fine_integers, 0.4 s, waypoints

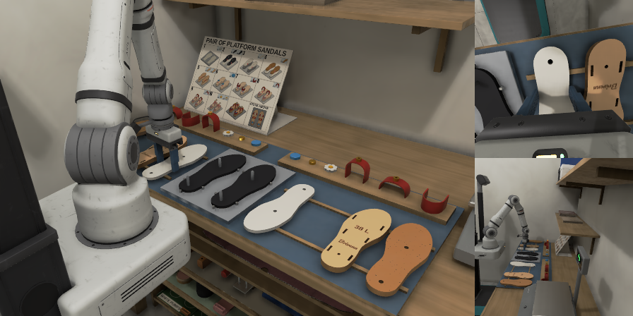R 391 216 791, 0 0 -100, 10 100 0, 60. Base. Camera -320 -633 1390, 68 56 -48, 62 -78 -3
39114,21634,79104,1496,31334,-20,5953,0,0,0

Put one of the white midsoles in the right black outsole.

39167,19654,82067,1494,31325,-12,4955,0,0,0
